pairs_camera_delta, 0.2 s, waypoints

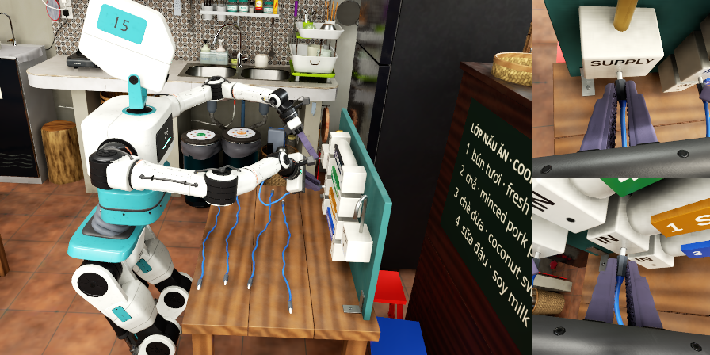R 178 28 1619, 55 30 78, -5 94 -33, 12. L 184 -85 1741, 54 83 17, 1 20 -98, 12. Base. Camera 885, 4 -90 -44

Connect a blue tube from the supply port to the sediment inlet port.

R: position x=+3 y=+0 z=-1 rotation rx=+0.1 ry=+0.4 rz=-0.2 grip=-12 | L: position x=+4 y=-2 z=+0 rotation rx=-0.3 ry=+0.4 rz=-0.8 grip=-12 | base forward=+0 left=+0 turn_left=+0.0
